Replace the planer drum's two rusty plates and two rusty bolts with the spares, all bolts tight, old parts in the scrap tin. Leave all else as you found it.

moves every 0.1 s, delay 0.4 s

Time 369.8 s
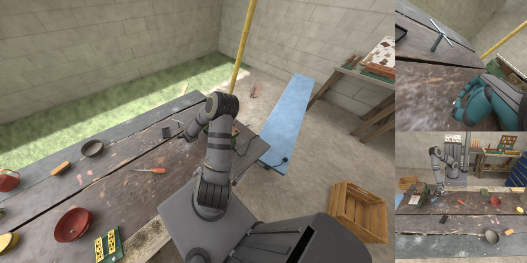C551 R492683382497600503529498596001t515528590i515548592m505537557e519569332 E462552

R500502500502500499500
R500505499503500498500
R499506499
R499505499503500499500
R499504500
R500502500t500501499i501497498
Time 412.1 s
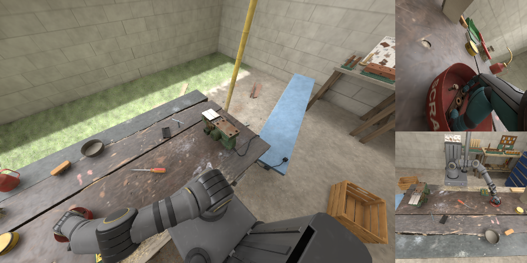C551 R361687262499599513400500497030t514511591i513569593m505538552e455600253 E462552

R501493501m500500505
Rm500501504
R500498501m500501503
hold
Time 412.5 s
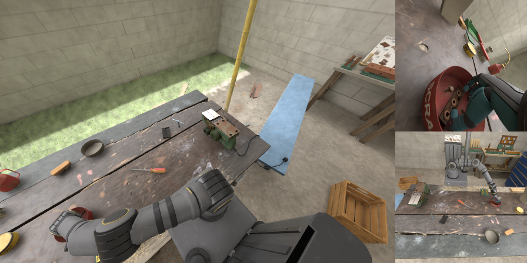C551 R361683262499599513400500497029t514511591i513568592m505536557e455598252 E462552

hold
R500487501t499499500i500501500
R500475500499500500500
R501464495497501502500
R502462487494503504500
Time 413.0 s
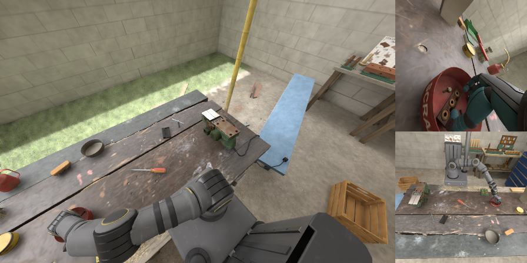C551 R361682262499599513400500497029t514511591i513568592m505537562e456597252 E462552

R503464470487507511500e517472488
R506467454480512517500e521468487
R514471449475520521500
R524474453473527521500
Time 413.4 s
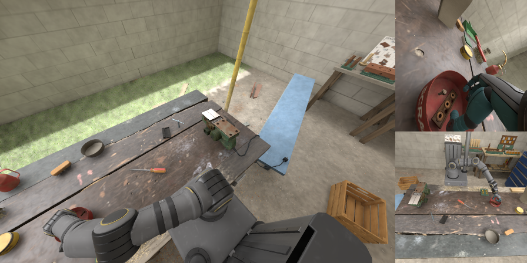C551 R361677261499599513400500497030t513510591i513568592m505537562e457593252 E462552

R537478465474533518500e516452527
R549482476475538515500e519459521
R563490488477541509500e524466508
R573500499479542504500e525472501
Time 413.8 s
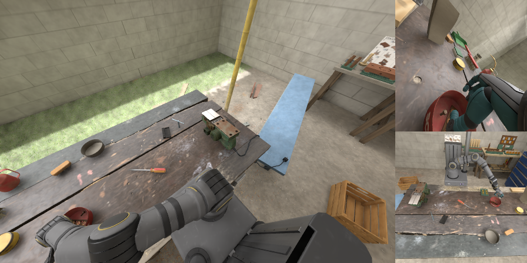C551 R362667250485599496401486508030t513510591i513568592m505537562e462584249 E462552

R569509507484536499500e515479510
R560514510488529496500e497488532
R549515511492522494500e478500557
R542513510493518494500e466514577
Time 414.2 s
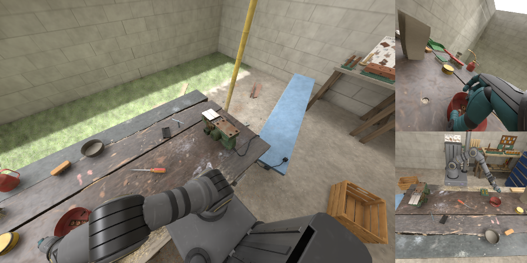C551 R374661240464591480415477548030t513510591i513568592m505537562e468570256 E462552

R540513509494516494500e458535591
R540515508493517494500e455562597
R534517507492515495500e462575586
R522521505e472575563
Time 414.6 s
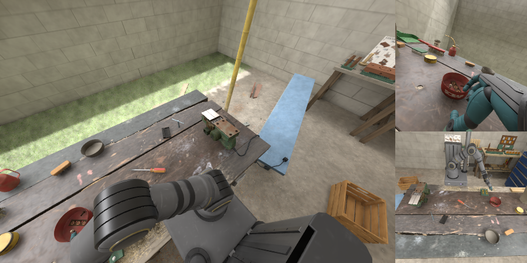C551 R393664242459589479436488576030t513510591i513568592m505537562e469565262 E462552

R511520504495507499500e484557538
R504516502e491537518
hold
R501504501
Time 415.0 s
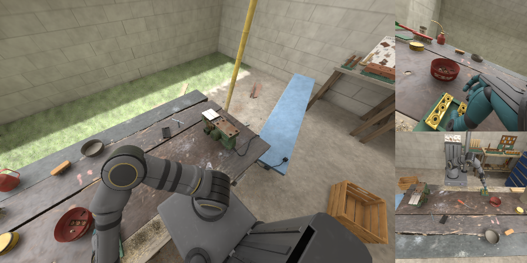C551 R406670244462591482449496586030t513510591i513568592m505537562e456578288 E462552

hold
hold
hold
hold
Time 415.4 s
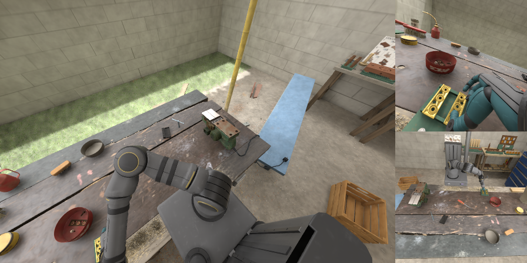C551 R409675244462590480454500589030t513510591i513568592m505537562e452592297 E462552

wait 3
R500507503e498510502
R499514505e497518503
R499518506e497521505
R499517505500500501500e497520502
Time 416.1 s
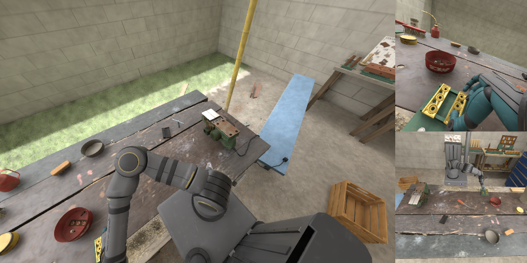C551 R409675244462590480454500589030t513510591i513568592m505537562e452593297 E462552

R500515503e498515503
R501512502e498514501
R501509501
hold
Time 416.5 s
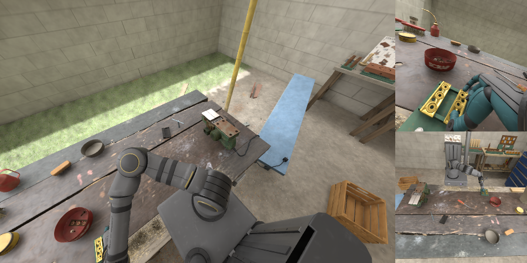C551 R408679245462590480454500589030t513510591i513568592m505537562e451597298 E462552

hold
Rt499501500i500497500
Rt499504500i500499500
Rt499505499i500497499m500500499
